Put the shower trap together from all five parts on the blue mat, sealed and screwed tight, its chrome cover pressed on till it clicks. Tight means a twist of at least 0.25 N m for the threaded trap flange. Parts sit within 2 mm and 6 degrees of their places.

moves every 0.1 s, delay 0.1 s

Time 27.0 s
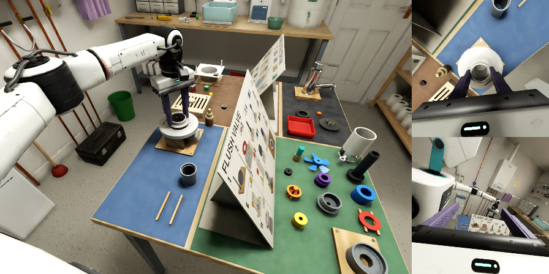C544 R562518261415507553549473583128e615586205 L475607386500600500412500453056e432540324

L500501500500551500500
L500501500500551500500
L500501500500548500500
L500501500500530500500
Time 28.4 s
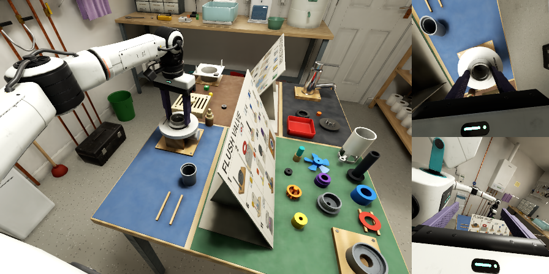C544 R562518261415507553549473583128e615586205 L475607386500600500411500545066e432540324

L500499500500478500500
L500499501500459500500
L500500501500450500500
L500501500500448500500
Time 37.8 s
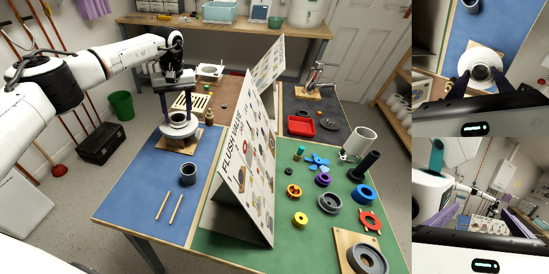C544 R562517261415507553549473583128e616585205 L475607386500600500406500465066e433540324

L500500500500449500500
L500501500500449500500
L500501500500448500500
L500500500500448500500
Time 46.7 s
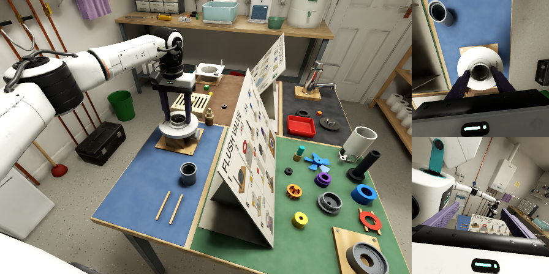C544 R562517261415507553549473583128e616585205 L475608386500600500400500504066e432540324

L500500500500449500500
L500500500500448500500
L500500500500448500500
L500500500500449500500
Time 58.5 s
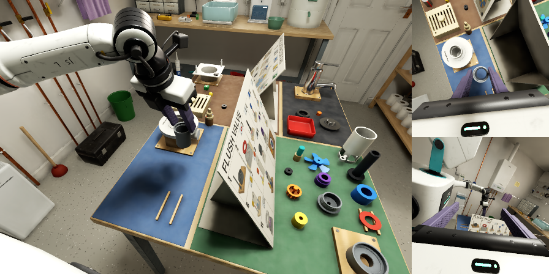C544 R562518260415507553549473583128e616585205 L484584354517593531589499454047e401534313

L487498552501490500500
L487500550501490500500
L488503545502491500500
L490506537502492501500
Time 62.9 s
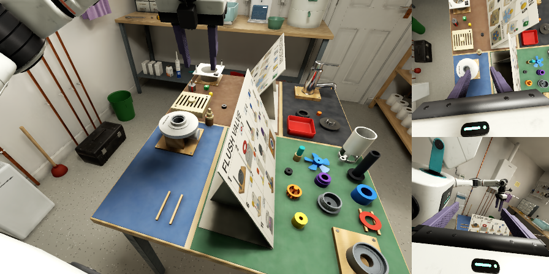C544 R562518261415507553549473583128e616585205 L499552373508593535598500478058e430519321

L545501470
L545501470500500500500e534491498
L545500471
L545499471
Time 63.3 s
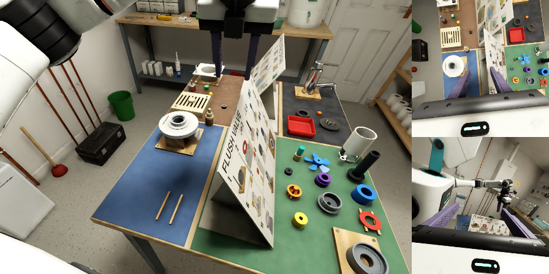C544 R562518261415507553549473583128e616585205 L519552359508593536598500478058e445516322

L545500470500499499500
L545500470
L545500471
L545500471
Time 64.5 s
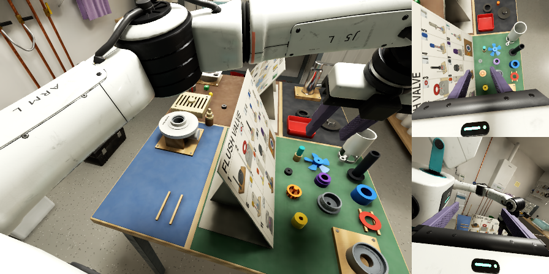C544 R562518260415507553549473583128e616585205 L566574329507593536598500480058e487521309

L500553500500499500500
L500553500
L499550500
L499544500
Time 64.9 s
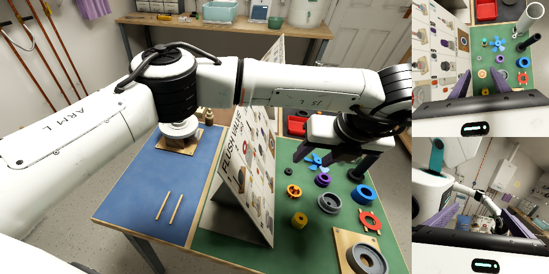C544 R562518260415507553549473583128e616585205 L566597329507593536598500481058e487533311

L500534500
L501524500
L500515500
hold
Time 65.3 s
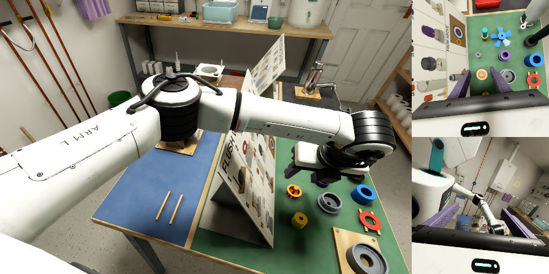C544 R562518261415507553549473583128e616585205 L566614329507593536598500481058e487542310

hold
hold
hold
L500509498500500500472
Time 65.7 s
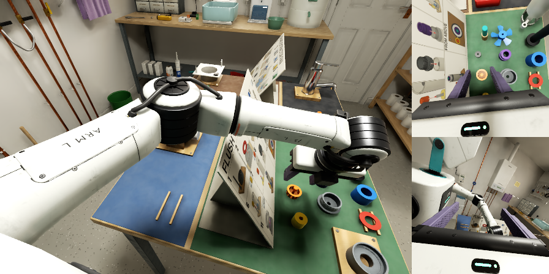C544 R562518261415507553549473583128e616585205 L566615329507593536598500481058e487542310

L501518497
L501520498
L500516499
L500509500
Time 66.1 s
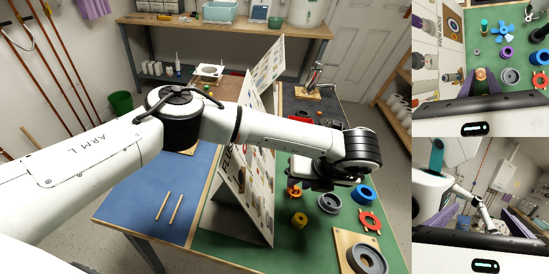C544 R562518261415507553549473583128e616585205 L566622328507593536598500481030e488546309

hold
hold
L500500499500500500470
hold
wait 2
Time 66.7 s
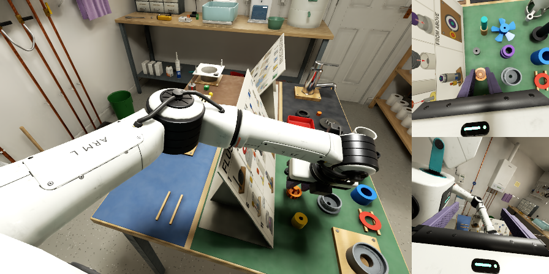C544 R562518261415507553549473583128e616585205 L566623328507593536598500481030e488547309

hold
hold
hold
hold
L500485500
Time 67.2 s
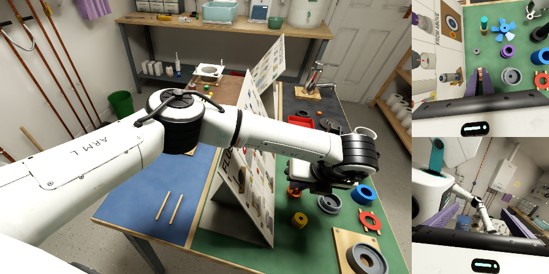C544 R562518261415507553549473583128e616585205 L566623328507593536598500481011e488547309

L500468500
L499455501
L500450500
L500446500
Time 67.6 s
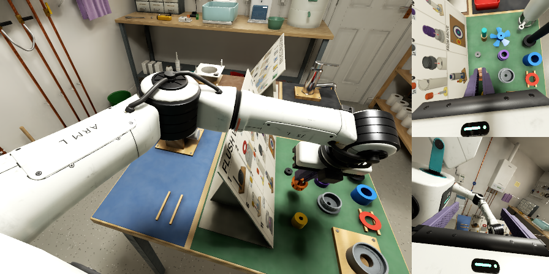C544 R562518260415507553549473583128e616586205 L566605328507593536598500481011e487537311

L500446500
L500446500
L500446500
L500446500
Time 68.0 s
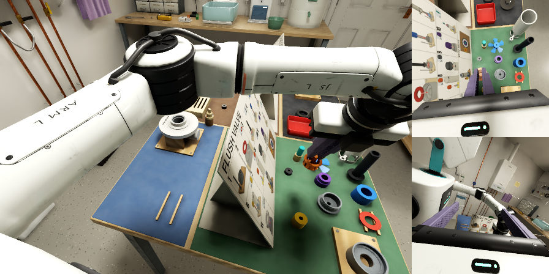C544 R562518261415507553549473583128e616586205 L566581328507593536598500481011e487525310

L500446500
L499446501
L496447503
L486452510
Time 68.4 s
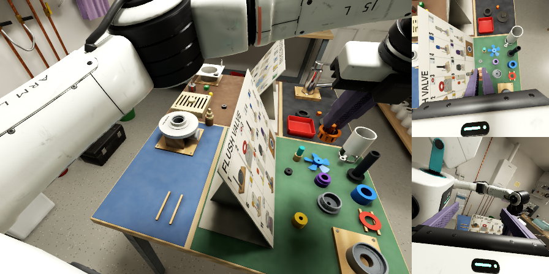C544 R562518261415507553549473583128e616586205 L566560328507593536598500481011e488516307

L476460517
L465474524e467482513
L458487528500501500500
L455496530
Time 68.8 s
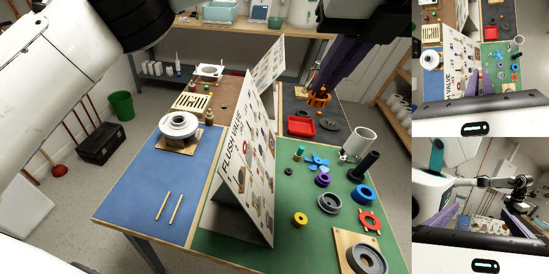C544 R562518260415507553549473583128e616586205 L554545336507593537598500481010e480506308

L454500530
L455501530
L455500530
L455500530
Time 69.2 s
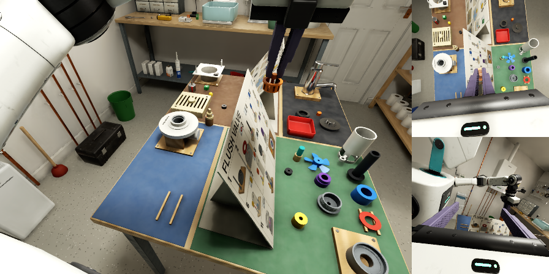C544 R562518260415507553549473583128e616586205 L531545351508593536598499480010e456508318

L455500530
L455500530
L455500530500501501500
L455500530
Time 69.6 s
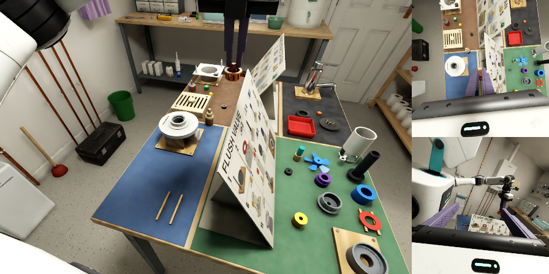C544 R562518260415507553549473583128e616586205 L511545364508593536598500479010e439511320

L455500530
L454500530
L454501530
L456506530
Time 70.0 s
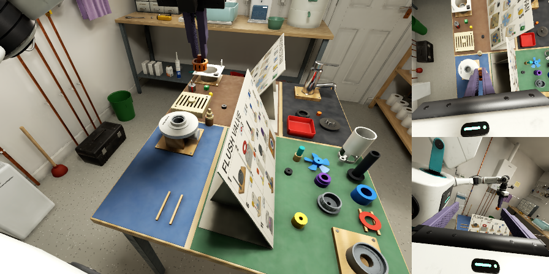C544 R562518260415507553549473583128e616586205 L493545376508593536598500479010e429513320

L459513528501500500500
L466527523
L476541516500501500500
L487550509
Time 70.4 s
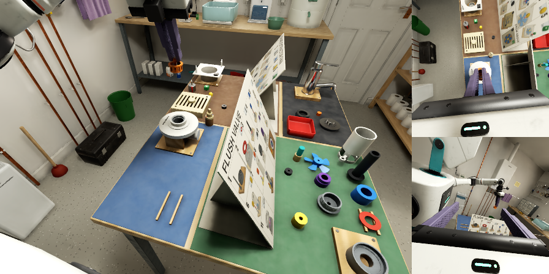C544 R562518260415507553549473583128e616586205 L477554386508593536598500478010e419518318

L496553503
L500553500
L500552500
L500547500
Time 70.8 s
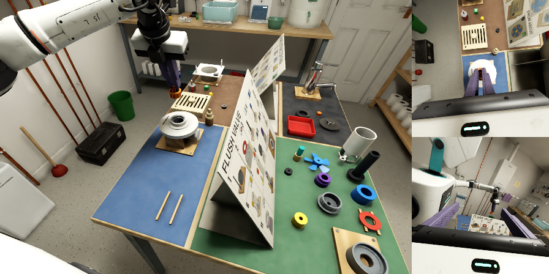C544 R562518260415507553549473583128e616586205 L475580388508593536598500478010e412531318

L500540499
L500530499
L500520500
L500510500
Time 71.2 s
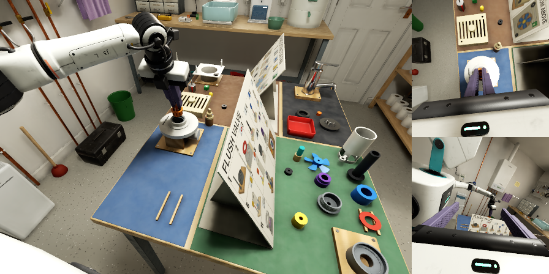C544 R562518260415507553549473583128e616585205 L475594388508593536597500478010e410537318

L500503500
hold
hold
L500506500
L500513500
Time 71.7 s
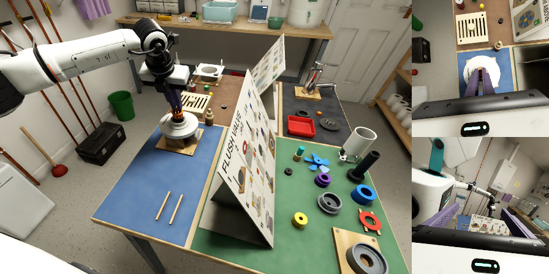C544 R562518260415507553549473583128e616586205 L475594388508593536598500478010e410537318

L500517500
L500516500
L500514500
L500512500
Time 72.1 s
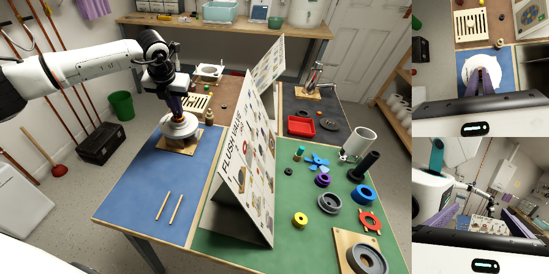C544 R562518261415507553549473583128e616586205 L475601388508593536597500478010e410540317

L500507500
hold
hold
L500500500500500500514
hold
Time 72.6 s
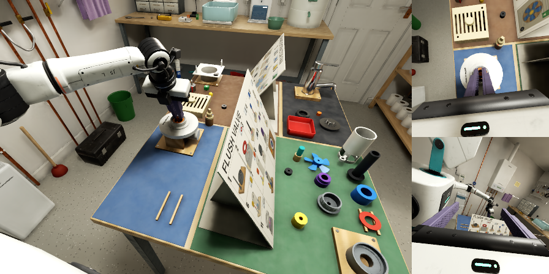C544 R562518261415507553549473583128e616586205 L475604388508593536598500478010e410541317

hold
hold
hold
hold
L500498500
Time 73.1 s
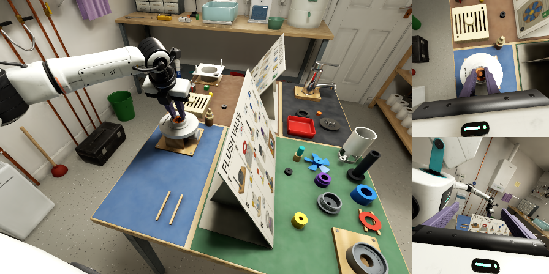C544 R562518261415507553549473583128e616586205 L475604388508593536598500478024e410541317

L500486500
L500471500
L500458500
L500451500
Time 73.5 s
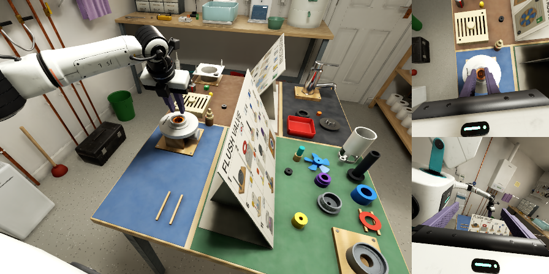C544 R562518261415507553549473583128e616586205 L475595388508593536598500478024e410539317

L500448499
L500448500
L501449500
L500450500
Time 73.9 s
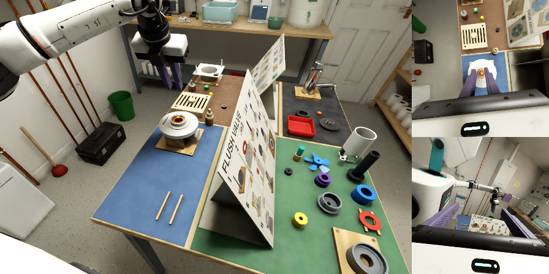C544 R562518261415507553549473583128e616586205 L475570388509593536597500478024e413528318

L500455500
L500464500e510480500
L500480500
hold
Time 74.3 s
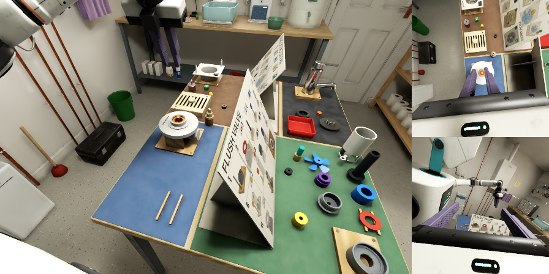C544 R562518261415507553549473583128e616585205 L475555388509593536597500478024e416522318

hold
hold
hold
B498500497
B493500488
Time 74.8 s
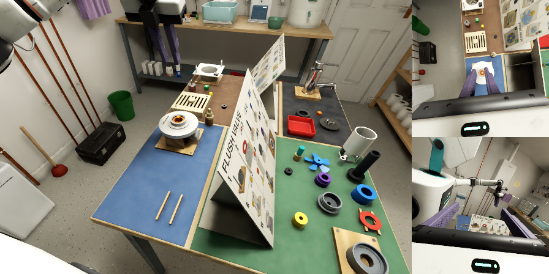C544 R562517260415507553549473583128e616585205 L475554388508593536598500478024e417521318

B486500475
L502498499 B479501462
B472501451
L501499499 B466502442
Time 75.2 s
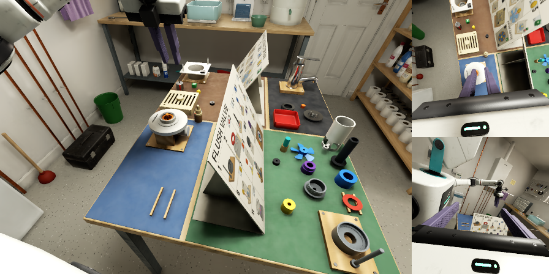C544 R562517260415507553549473583128e616585205 L475554388508593536597500478024e417520318

R500500498 B462502435
B460503429
L500500500 B458503425
B458503425
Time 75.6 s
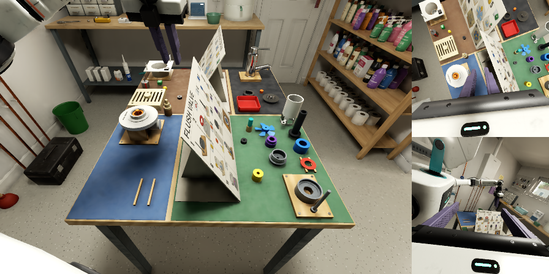C544 R563518260415507553550473583128e616585205 L476554388508593536598500478024e417520318

L500500500 B459503427
L500500500 B461503431
B464502437
B469501446
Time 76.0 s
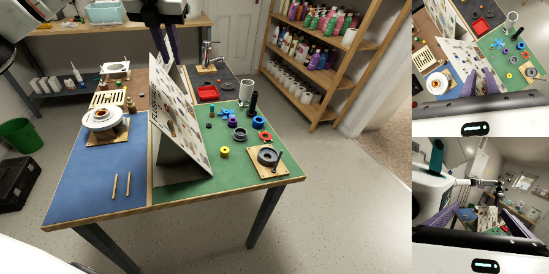C544 R563518260415507553550473583128e617585210 L476554388508593536598500478024e416520319

R500500501 B475501456
L499501501 B482501467
L498501501 B489500480
B497500492
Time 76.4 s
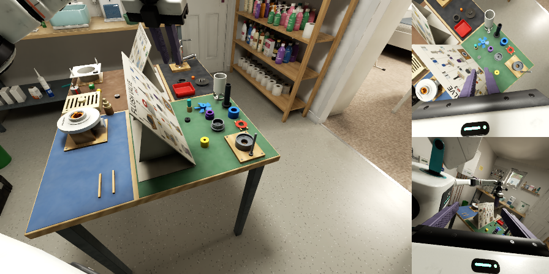C544 R563517260415507553550473583128e616585207 L476554388508593536598500478024e417521319

R500500502 L499501501 B507500494
B518500486
B529499475
R502501501 L503501501 B539499465
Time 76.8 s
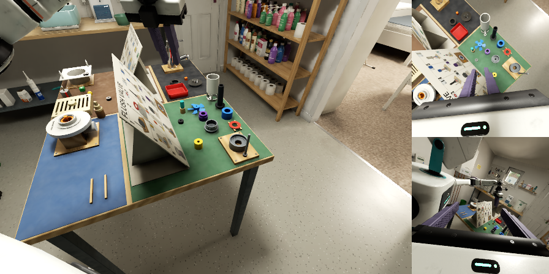C544 R563517261415507553549473583128e616585205 L475554388509593536598500478024e415521316

B547498457
B555497451
L501500501 B560497446
L502500501 B564497443
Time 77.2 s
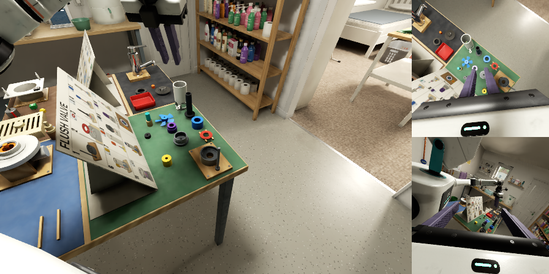C544 R563517260415507553550473583128e615585205 L475554388509593536598500478024e414521314

B565497442
B565496443
B562496445
B557497449
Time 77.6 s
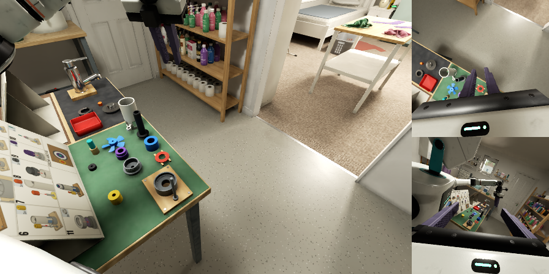C544 R563517260415507553550473583128e615585204 L476554388508593536598500478024e414520313

B550498455
B541499463
B532499471
B521499480
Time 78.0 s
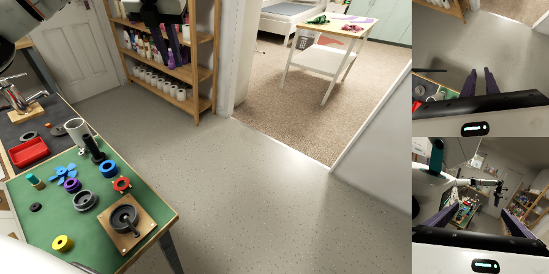C544 R563518260415507553549474583128e615585205 L475554388508593536598500478024e415520316

L499499499 B510500490
L498499498
R498499499 L497499498
hold
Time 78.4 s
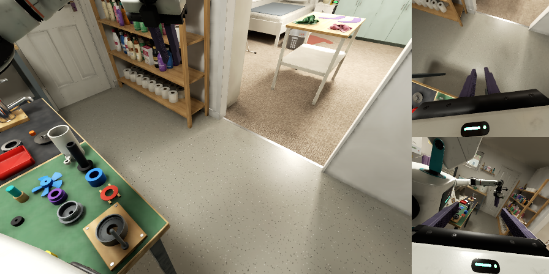C544 R563517260415507553549473583128e616585205 L475554388508593536598500478024e417521319

hold
hold
hold
L485505500500497500524
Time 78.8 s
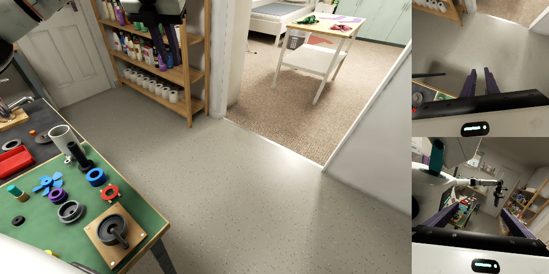C544 R562517261415507553549473583128e616585205 L475554388508593536598500478024e417521318

L469510500501494500500
L455514500501492500500
L449516500501490500500
L448517500500490500500
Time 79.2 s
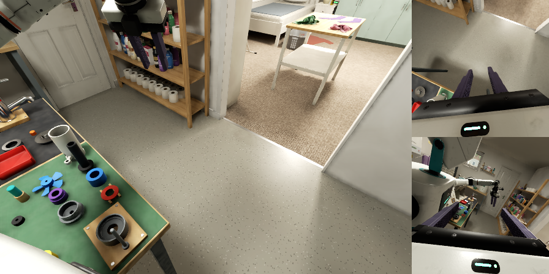C544 R563517261415507553549473583128e616585205 L460559387505592538599500487048e408524315

L448517500500490500500
L447517500501489501500
L447517500501489501500
L447517500500490500500
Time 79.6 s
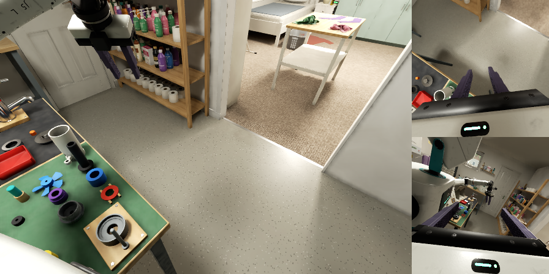C544 R563517261415507553549473583128e616585205 L435568387497592539600501505048e392530305

L447517500501490500500
L447517500501490501500
L447517500501490501500
L447517500501489500500
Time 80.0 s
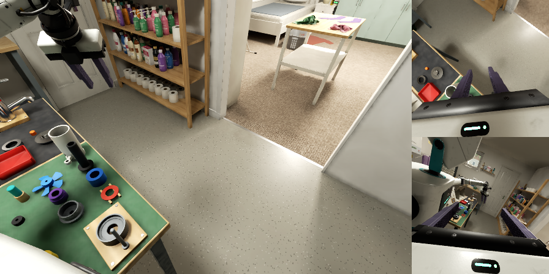C544 R563517261415507553549473583128e616585205 L414574387492591540598501519048e385533299

L447517499501489500500
L447517499501490501500
L447517499501490501500
L448517500501490500500
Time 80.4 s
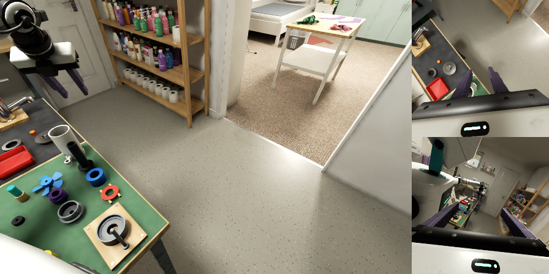C544 R563517261415507553549473583128e616585205 L391582387485591539594501534048e379535291

L447517499501490500500
L447517499501489501500
L448517499501489501500
L448518499501490501500
